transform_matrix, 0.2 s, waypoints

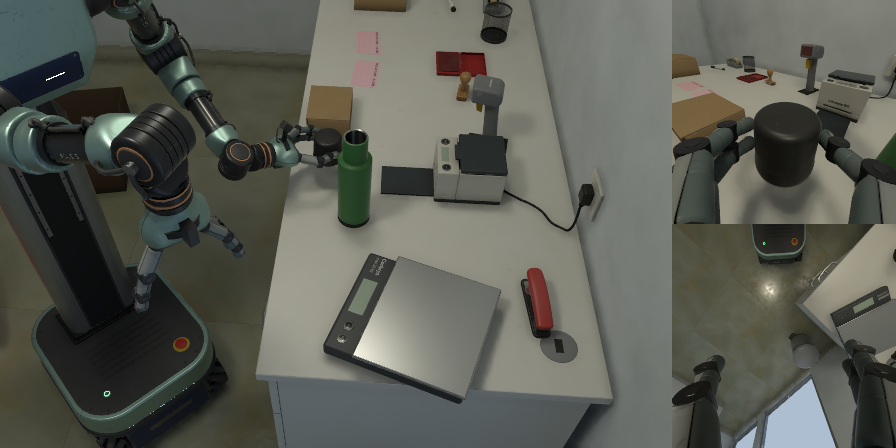R 646 13 463, 0 0 -100, 0 100 0, 126, tips 0 -75 146, 12 74 147, -12 74 147. L 262 567 107, 16 96 -25, 99 -16 0, 67, tips 0 45 145, 12 -39 147, -12 -39 147. Camera 1194 -190 1195, -50 43 -75, 65 76 0
right matrix: -1.000 0.000 -0.003 0.646 0.000 1.000 -0.002 0.013 0.003 -0.002 -1.000 0.463; gripper: 0.126; thumb: 0.000 -0.075 0.146; index: 0.012 0.074 0.147; middle: -0.012 0.074 0.147
left matrix: 0.039 0.987 0.156 0.262 0.247 -0.160 0.956 0.567 0.968 0.002 -0.250 0.107; gripper: 0.067; thumb: 0.000 0.045 0.145; index: 0.012 -0.039 0.147; middle: -0.012 -0.039 0.147

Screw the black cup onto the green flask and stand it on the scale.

right matrix: -1.000 0.000 -0.002 0.646 0.000 1.000 -0.001 0.012 0.002 -0.001 -1.000 0.463
left matrix: 0.046 0.984 0.173 0.268 0.248 -0.179 0.952 0.550 0.968 -0.001 -0.253 0.159; gripper: 0.053; thumb: 0.000 0.036 0.144; index: 0.012 -0.030 0.146; middle: -0.012 -0.030 0.146
